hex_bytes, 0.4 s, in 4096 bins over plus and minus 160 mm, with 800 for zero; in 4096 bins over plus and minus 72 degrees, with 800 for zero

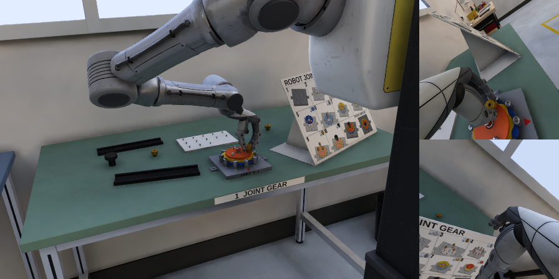R 500 161 1270, 0 100 0, -35 0 94, 104, tips 9 -10 133, 25 112 135, 7 113 135, -11 113 131. L 104 443 1042, 1 100 0, -77 1 -63, 15, tips 16 -34 134, 26 -64 135, 7 -66 134, -12 -47 60. Base. Camera 514, -2 37 93, 100 5 0

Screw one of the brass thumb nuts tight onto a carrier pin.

7EF8008058008008000008008008008008008008008008008008008007D28058027E280DC1CFEE800800800800800800800800800800800800800800800
